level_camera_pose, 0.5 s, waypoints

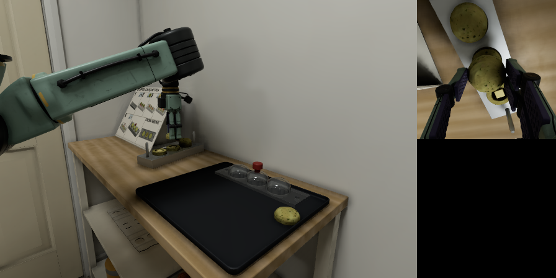R -140 183 863, 0 100 0, 49 0 -87, 51. Base. Camera 281, 0 23 97, 100 0 0
R465546466500600500549500413051 B500500500

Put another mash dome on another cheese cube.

R465554466500600500549500413050
